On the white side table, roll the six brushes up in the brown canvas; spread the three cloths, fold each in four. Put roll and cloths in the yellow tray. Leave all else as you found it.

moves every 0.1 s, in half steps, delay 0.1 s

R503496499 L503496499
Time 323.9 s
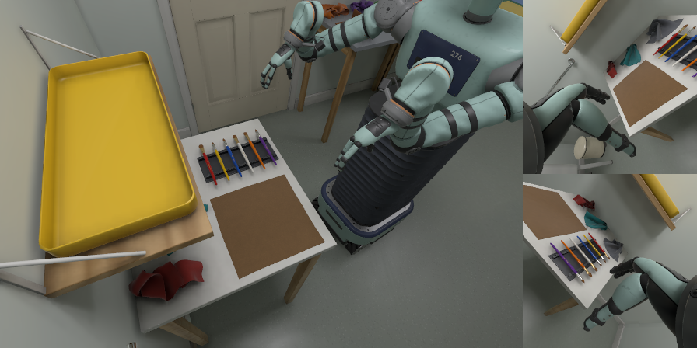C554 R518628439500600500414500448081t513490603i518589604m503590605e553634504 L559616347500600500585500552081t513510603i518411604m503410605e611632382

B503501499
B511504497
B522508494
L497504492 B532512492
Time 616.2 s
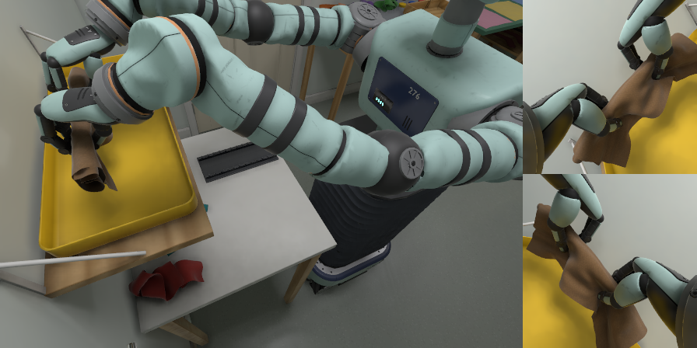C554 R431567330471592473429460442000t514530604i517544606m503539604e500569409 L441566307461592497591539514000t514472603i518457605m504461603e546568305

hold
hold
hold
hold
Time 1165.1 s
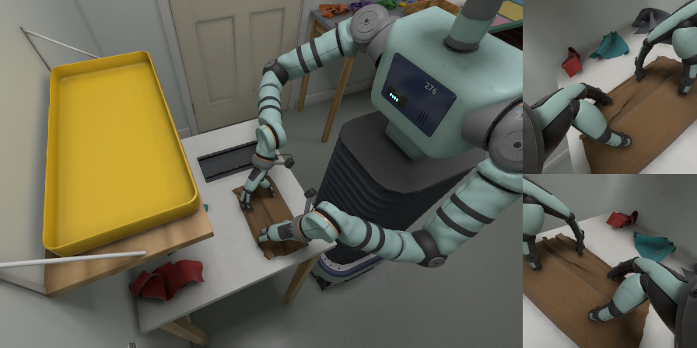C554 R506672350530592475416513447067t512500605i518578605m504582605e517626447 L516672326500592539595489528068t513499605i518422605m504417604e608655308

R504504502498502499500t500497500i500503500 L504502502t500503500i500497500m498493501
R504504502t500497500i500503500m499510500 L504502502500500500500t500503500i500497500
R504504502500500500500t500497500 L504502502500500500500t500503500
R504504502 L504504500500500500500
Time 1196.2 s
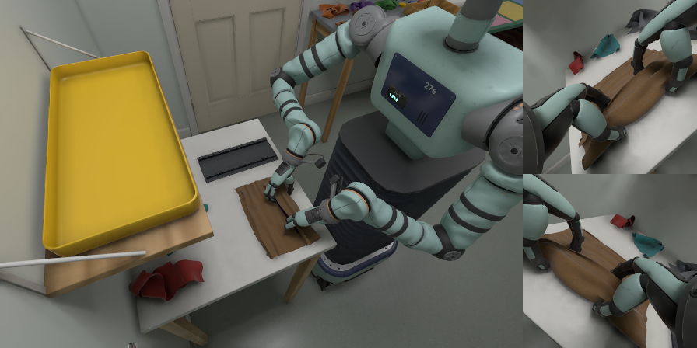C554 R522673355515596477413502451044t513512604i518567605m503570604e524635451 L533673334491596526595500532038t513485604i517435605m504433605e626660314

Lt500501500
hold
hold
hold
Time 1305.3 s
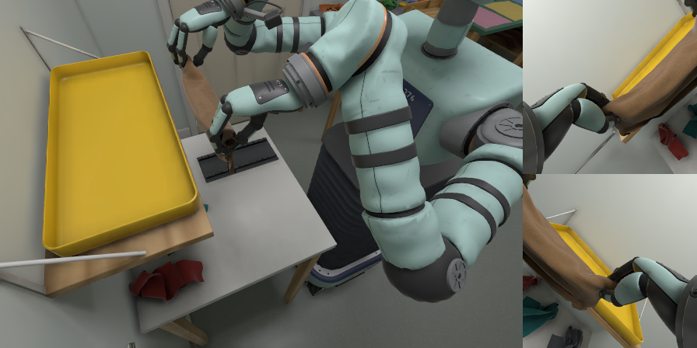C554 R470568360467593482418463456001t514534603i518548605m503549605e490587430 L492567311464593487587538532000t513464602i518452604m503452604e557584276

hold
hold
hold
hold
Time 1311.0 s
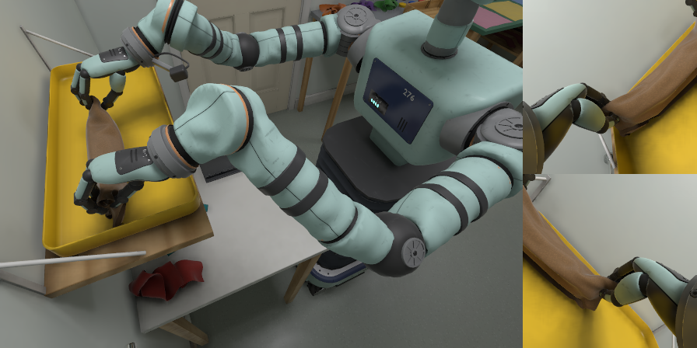C554 R430579342459588478422453459001t514534603i518548605m503549605e492592418 L452579293456589484583546531000t513464602i518452604m503452604e550589285

R511502505501500498500 L512502504501500498500
R511502505502500496500 L512502504
R512502504 L511502505501500498500
R512502504501500498500 L511502505502500496500
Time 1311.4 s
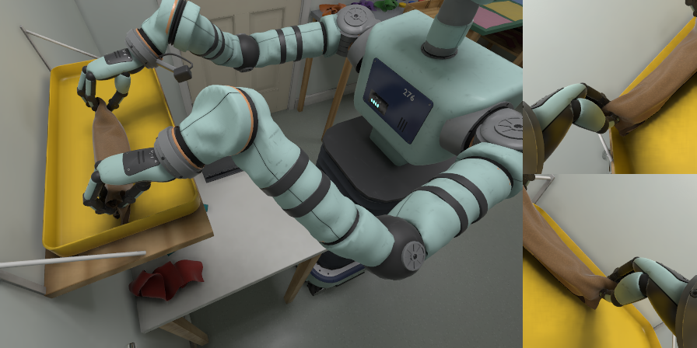C554 R432580343460589479421455458001t514534603i518548605m503549605e492593418 L454580294458589484584545531000t513464602i518452604m503452604e551590284

R511502505502500496500 L512502504502500496500
R511502505 L512502504502500496500
R513502506502500496500 L511502505502500496500
R513502504503500495500 L513500506502500496500
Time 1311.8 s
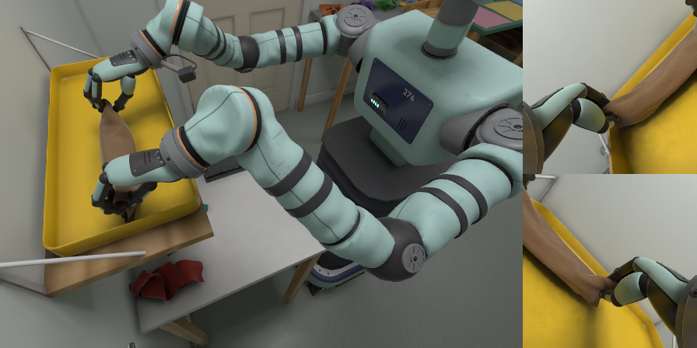C554 R434581344462590480420457458001t514534603i518548605m503549605e492594419 L456581295460591486585542532000t513464602i518452604m503452604e551591284

R513502506503500495500 L513500504501500494500
R513500506503500495500 L513502504501500494500
R511500505503500495500 L513500506503500495500
R510500503502500496500 L511500505503500495500
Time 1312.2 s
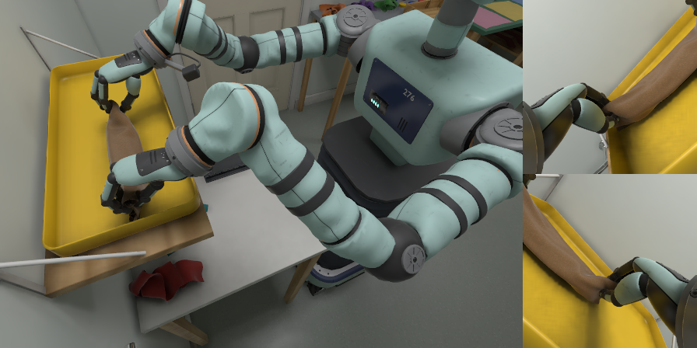C554 R436582345466592482418461457001t514534603i518548605m503549605e492594419 L458582296464592486587539532000t513464602i518452604m503452604e551591284

R510498503502500496500 L507500504
R508498502 L507498504501500498500
hold
hold
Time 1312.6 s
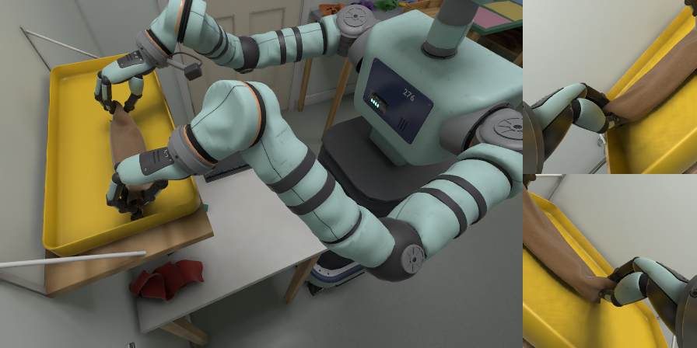C554 R437583345468593483418464456001t514534603i518548605m503549605e492594419 L459583296466593488587536532000t513464602i518452604m503452604e551592284

R504496502
hold
hold
R505498503501500498500 L504498500501500498500
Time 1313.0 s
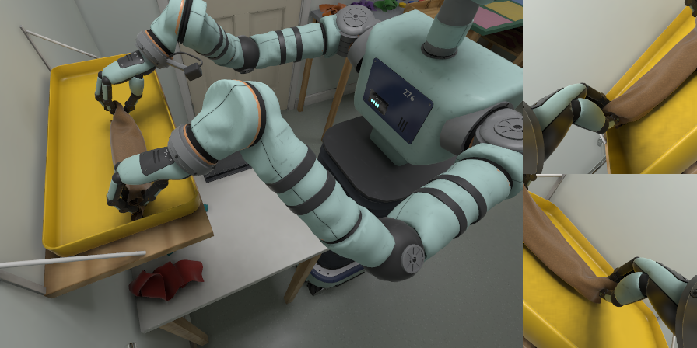C554 R437583345468593483418464456001t514534603i518548605m503549605e492594419 L459583296466593488587536532000t513464602i518452604m503452604e551591284

L506498501
R507498504502500496500 L509500504502500496500
R509500504503500495500 L509500504500500496500
R512500504503500495500 L509500504501500494500
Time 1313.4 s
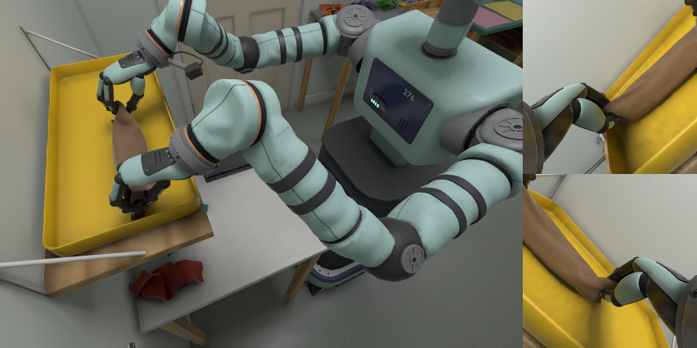C554 R438583346470594484417466456001t514534603i518548605m503549605e492594419 L460584297468594488588534533000t513464602i518452604m503452604e551592284

R512502504503500495500 L511500505503500495500
R511502505504500496500 L511502505503500495500
R511502505504498496500 L512502504503500495500
R510500503503498495500 L512500504503500495500
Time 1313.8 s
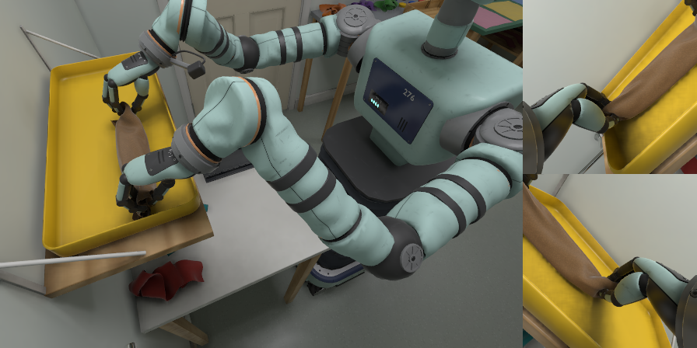C554 R440585346474596486416471455001t514534603i518548605m503549605e492594419 L462585297472596490590529533000t513464602i518452604m503452604e551591284

R509500504504500493500 L511502505502500492500
R509500504504500493500 L509502504502500492500
R509500504503500495500 L509500504504502493500
R511500505503500495500 L509500504504500493500
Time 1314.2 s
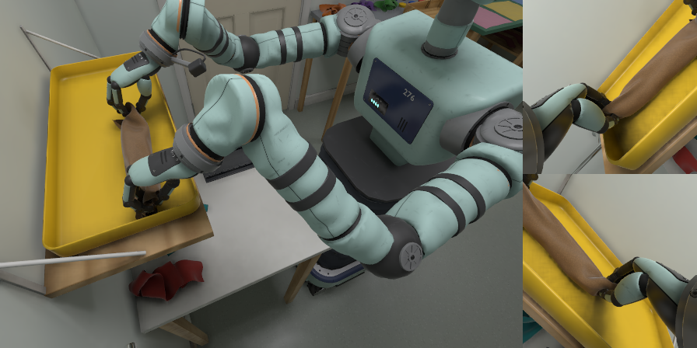C554 R441586347479597489415476454001t514534603i518548605m503549605e492593418 L463586298477597492591524533000t513464602i518452604m503452604e551591285

R511502505504500493500 L512502504502500492500
R510502503504500491500 L511502505502500492500
R510500503504500491500 L509502504504500493500
R509500504504500493500 L510500503504500493500
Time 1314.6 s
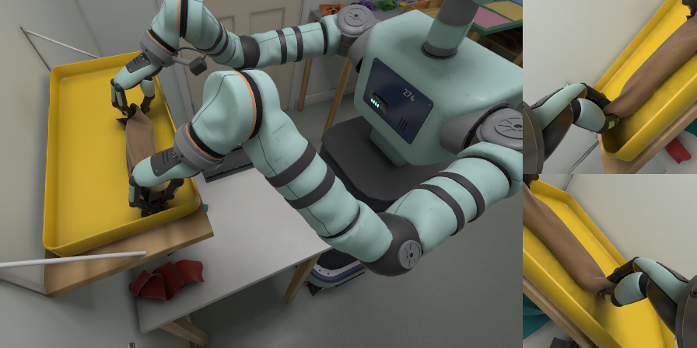C554 R443587348484598491413482453001t514534603i518548605m503549605e492593418 L465587299483598494592518534000t513464602i518452604m503452604e550590285

R509500504504500493500 L510500503502500492500
R509500504505500494500 L509500504502500492500
R508500502503500495500 L507500504503500495500
R506500501502500496500
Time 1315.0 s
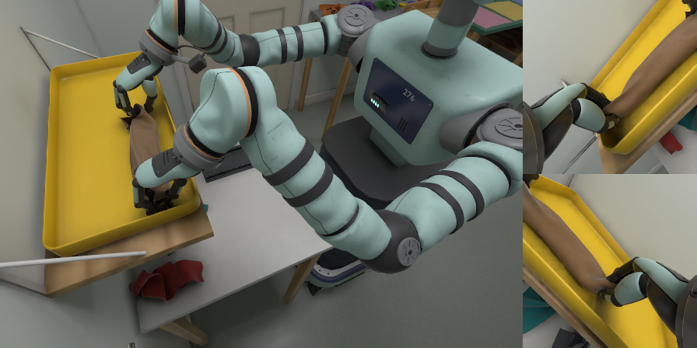C554 R445587349489599495413488453001t514534603i518548605m503549605e492592417 L467588300489599496593512534000t513464602i518452604m503452604e550590286

L504498500501500498500
R505498503
L504496502
hold
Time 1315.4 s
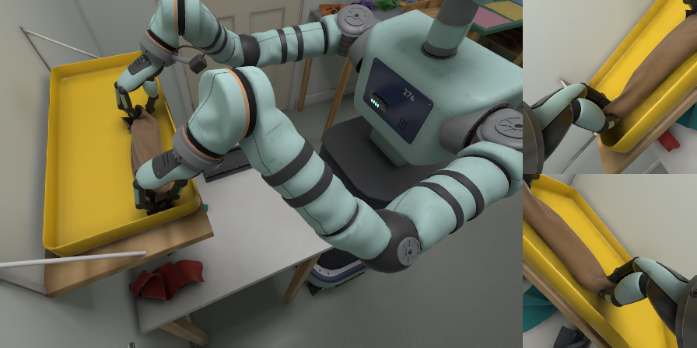C554 R445588349491599495413489453001t514534603i518548605m503549605e492591417 L467588300490599497593510534000t513464602i518452604m503452604e549589286

hold
Lt501496499i499504499
R502496501501502498500t500504498i500496498m500498499 Lt500499500i499502500m500500501
Rt499497500i500501499m500502500 L504498502501500498500t500505501i500498500m500497501
R503496499501500498500t499494501i500503500 Lt500510502i500495501m500495501
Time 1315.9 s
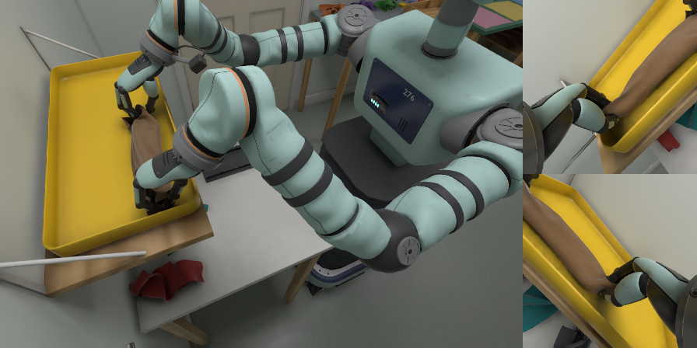C554 R445588349491599495412490453001t514534603i518548605m503549605e492591416 L467588300490599496593510534000t513465602i518452604m503452604e549589286

Rt499490502i500507501m500506501 L504496502501500498500t500511502i500493501m500494501
R504496500501500498500t500493501i500505501m500503501 Lt500507501i500496501m500497500
R502496501t500493500i500505500m500505500 L502496501499500497500t500505500i500496500m500497500
R502496501501500498500t500498500i500501500m500501500 L503498499500498496500t500503500
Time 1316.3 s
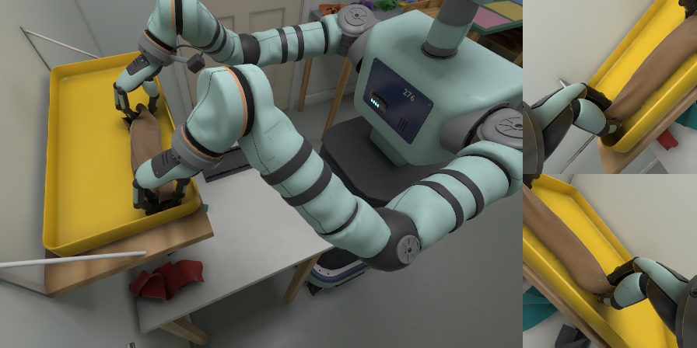C554 R445588349493600496412492453014t513526605i518553605m503553605e492591416 L467588300492600497594509534016t513474604i518446605m503446605e549589286

R502496501502500496500t500496500i500504500m500504500 L502498501502498496500t500504500i500497500m500496500
R502498501502500496500t500498500i500502500 L502496501i500497500
Rt500496500i500504500m500504500 L502496501501500498500t500503500i500497500m500497500
R502496501501500498500t500498500i500502500m500502500 L502496501502500496500t500503500i500497500m500497500
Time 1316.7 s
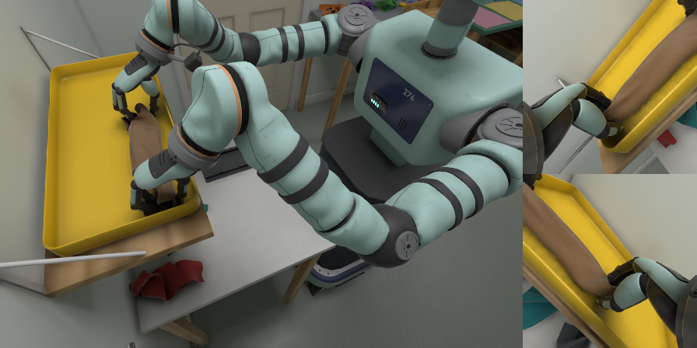C554 R445588349495600497412494453022t513522605i518556605m503556605e493589415 L467588300494600498594506535023t512478604i518443605m503443605e549588287

R502496501502500496500t500496500i500504500m500503500 Lt500503500i500497500m500497500
R502496501t500498500i500502500 L503496499501500498500t500503500i500497500m500497500
R502494501501500498500t500496500i500504500m500504500 L503494499502500496500t500504500i500497500m500497500
R501492503502500496500 L503492499500500496500
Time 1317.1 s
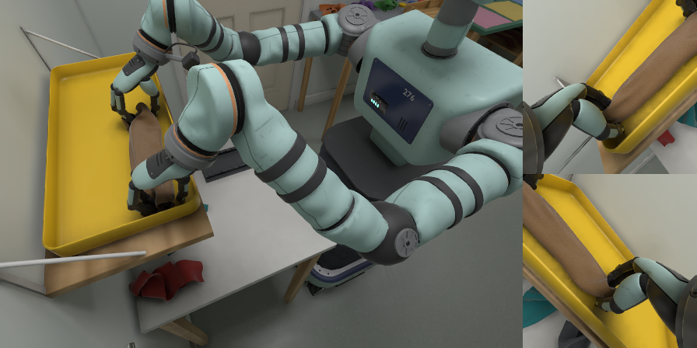C554 R445588348497600498412496453028t512519605i518560605m503560605e493589414 L467588300496600499594504535029t512481604i518440605m503440605e548587288

R500488504502500496500 L503490499
R499486506 L503488499501500498500
R501486507501500498500 L504486497502500496500
R502484505 L505484498
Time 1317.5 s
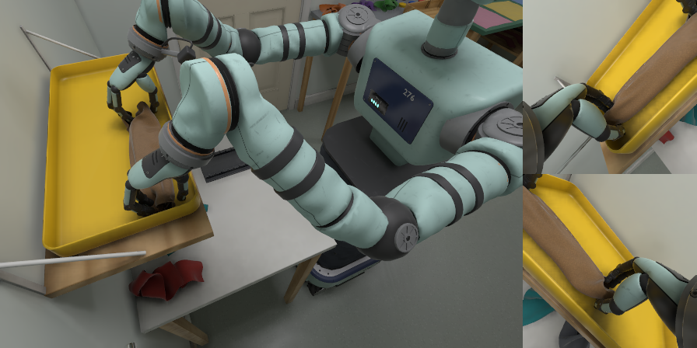C554 R444586349499600499412499453033t512517605i518563605m503563605e493586413 L466586299499600499594501535034t512484604i518438605m503438605e547585289

R503482504 L504482500
R503480504 L504478500499500502500
R503476504498502504500 L506474501499500506500
R504472504497500505500 L506472501499500506500
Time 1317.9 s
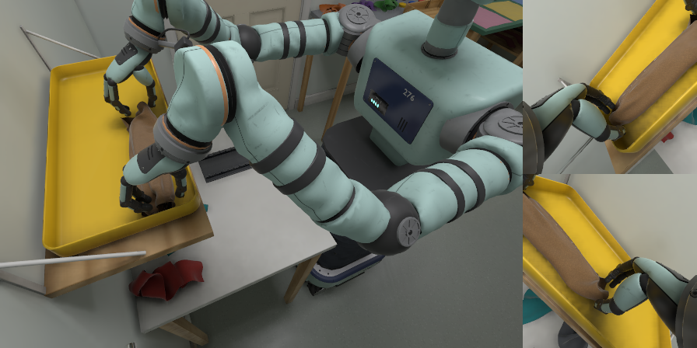C554 R444583350500600500412500453034t512516605i518563605m503563605e493584413 L467583299500600499594500535034t512484604i518438605m503438605e547582290

R504468504496500507500 L506470501497500505500
R505468503496500507500 L506470501496500507500
R505472503496500507500 L505470503498500508500
R505474503497500505500 L505474503499500506500
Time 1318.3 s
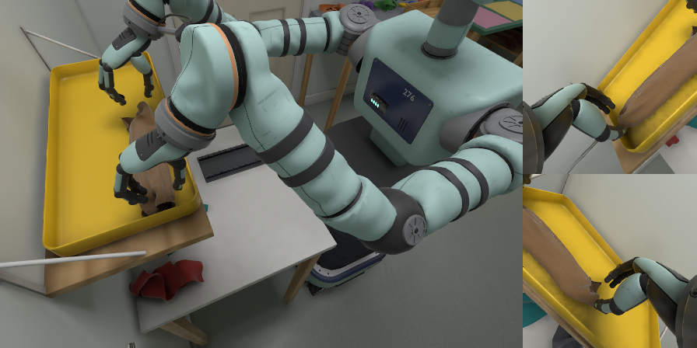C554 R444577350495600497412494453034t512516605i518563605m503563605e493581413 L467577299495600498594506535034t512484604i518438605m503438605e547580289

R505478503497500505500 L504478500497500505500
R505482503 L504484500
R504490502499500502500 L504490502499500502500
L504494502
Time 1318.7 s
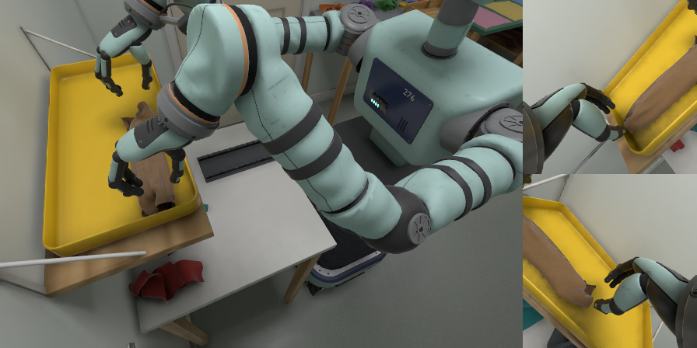C554 R444573351491600495412490453034t512516605i518563605m503563605e493580414 L467573299491600496593510535034t512484604i518438605m503438605e547578289

hold
R504496502
R505496503t500498500i500502500m500502500 L506498501t500503500i500497500m500497500
R514496507499500502500t500497500i500503500m500503500 L515498505499500502500
R526498511498500504500 L526496511498500504500
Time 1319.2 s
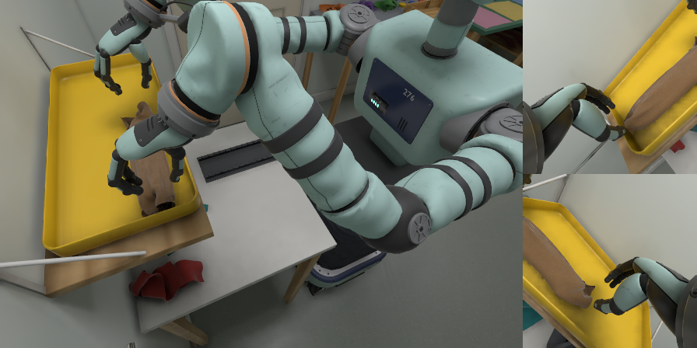C554 R444572351491599495412490453034t512516605i518563605m503563605e493580414 L467573299491599496593510535035t512485604i518437605m503437605e548578289

R535498515497500505500 L535498515497500505500
R542498519497500505500 L542498519499500506500
R547498521497500505500 L547498521499500506500
R549498522497500505500 L551498523497500505500
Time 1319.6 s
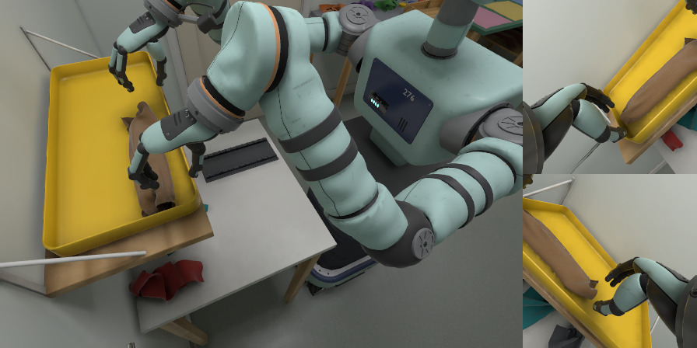C554 R450573354487599493413485454039t512514605i518565605m503566605e491584419 L474573302486599495593515534040t512487604i518435605m503435605e550582285

R551498523497500505500 L551500523497500505500
R552498521497500505500 L551500523497500505500
R550500521497500505500e498510526 L549500522497500505500
R546500521498500504500e499508524 L546500521498500504500
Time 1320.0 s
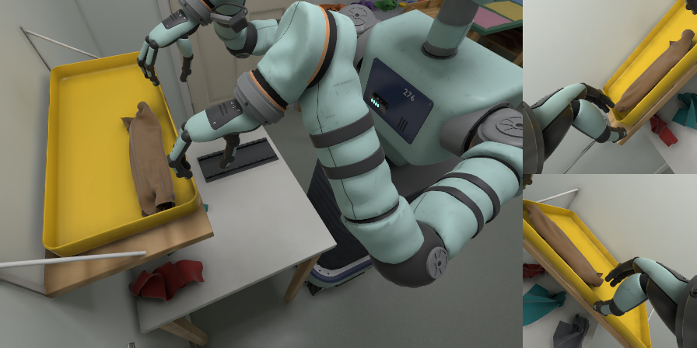C554 R461573358481598491414479454039t512514605i518565605m503566605e490586426 L484573307481598492592521534040t512487604i518435605m503435605e554585279

R540500518497500501500 L540500518501500503500
R535502515499500502500 L533502514501502503500e517490479
R528504512499500502500 L527504513499502502500e516488481
R522508509 L523510512e514492485
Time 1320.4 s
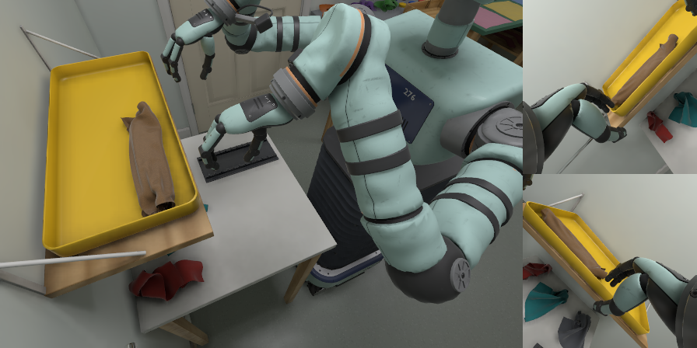C554 R469574362478597489414475455039t512514605i518565605m503566605e490587432 L493574310477597492591525533040t512487604i518435605m503435605e558583274

R521516511500498500500 L521516511500500500500
R521524511 L521524511
R521532508 L520532510
R521538508500500500500 L519538512500502500500
